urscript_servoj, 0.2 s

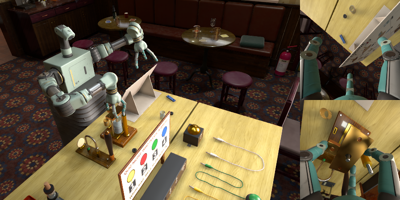R joints 95 29 -83 104 -126 121 -146, 482 -109 202, 2 1 -100, 100 0 2, 84, tips 0 -66 146, 31 29 146, -31 29 146. L joints 111 54 -73 112 -139 142 -112, 464 301 362, 32 6 -94, -38 -90 -19, 142, tips 0 82 147, 71 -41 147, -71 -41 147. Torso joints 317. Base. Camera 1232 -928 1085, -42 69 -59, 87 50 -3
servoj([1.6636, 0.5093, -1.4437, 1.8074, -2.1974, 2.1101, -2.5516]) # right
rq_move(104) # right
set_thumb([0.000, -0.066, 0.146]) # right
set_index([0.031, 0.029, 0.146]) # right
set_middle([-0.031, 0.029, 0.146]) # right
servoj([1.9434, 0.9504, -1.2767, 1.9577, -2.4213, 2.4753, -1.9501]) # left
rq_move(0) # left
set_thumb([0.000, 0.082, 0.147]) # left
set_index([0.071, -0.041, 0.147]) # left
set_middle([-0.071, -0.041, 0.147]) # left
set_torso([0.317])
set_base([0.000, 0.000, 0.0000])

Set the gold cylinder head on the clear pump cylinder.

servoj([1.6283, 0.5117, -1.4532, 1.8185, -2.2144, 2.0810, -2.5309]) # right
rq_move(130) # right
set_thumb([0.000, -0.038, 0.145]) # right
set_index([0.019, 0.012, 0.142]) # right
set_middle([-0.019, 0.011, 0.141]) # right
